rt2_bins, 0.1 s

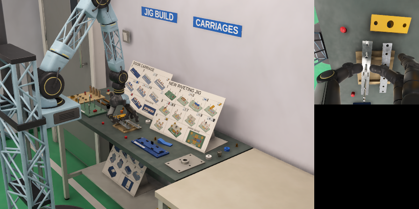R 494 14 36, 0 0 -100, 99 -11 0, 16, tips 0 -21 159, 30 95 175, 0 18 160, -30 95 175. Base. Camera -753 -1840 1011, 59 72 -36, 77 -64 0

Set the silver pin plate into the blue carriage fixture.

0 127 118 134 128 128 105 253 128 128 128 128 128 128 128 128 128 128 128 128 128 128 128
